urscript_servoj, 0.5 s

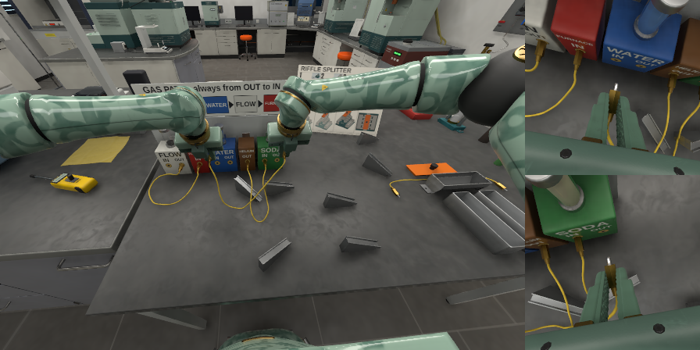R joints 113 23 -114 90 -115 78 -134, 574 -112 144, 34 -1 -94, 0 -100 1, 11. L joints 105 29 -102 96 99 -86 96, 575 122 145, 41 0 -91, 1 -100 0, 11. Torso joints 354. Base. Camera 141 -7 493, 70 -6 -71, -8 -100 0
servoj([1.9798, 0.4064, -1.9820, 1.5759, -2.0079, 1.3672, -2.3418]) # right
rq_move(230) # right
servoj([1.8362, 0.5086, -1.7836, 1.6705, 1.7237, -1.4963, 1.6745]) # left
rq_move(230) # left
set_torso([0.354])
set_base([0.000, 0.000, 0.0000])

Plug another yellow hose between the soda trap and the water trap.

servoj([1.8393, 0.3511, -2.0090, 1.4736, -2.0731, 1.2602, -2.2910]) # right
rq_move(255) # right
servoj([1.7127, 0.4531, -1.8280, 1.5674, 1.5695, -1.3659, 1.6370]) # left
rq_move(255) # left
set_base([0.000, 0.000, -0.0001])
